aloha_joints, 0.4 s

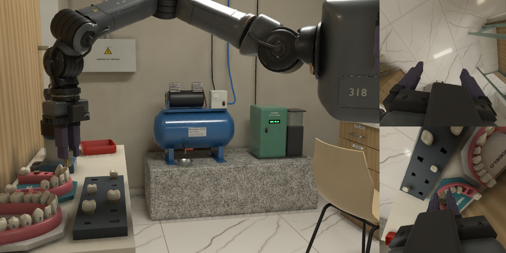R joints 4 117 -31 90 -63 27 10, 304 -684 114, 0 1 -100, 98 -22 0, 21. L joints 158 13 -114 118 -48 55 -158, 321 12 320, 0 0 -100, 0 -100 0, 94. Torso joints 547. Base. Camera 1015 -56 333, -90 -40 -17, -41 91 0
[2.755, 0.229, -1.991, 2.053, -0.840, 0.957, -2.764, 1.00, 0.075, 2.045, -0.549, 1.572, -1.106, 0.477, 0.180, 0.22, 0.547, 0.000, 0.000, 0.000]

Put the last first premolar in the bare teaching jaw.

[2.755, 0.228, -1.991, 2.052, -0.840, 0.957, -2.765, 1.00, 0.151, 1.965, -0.563, 1.438, -1.227, 0.435, 0.915, 0.12, 0.547, 0.000, 0.000, 0.000]
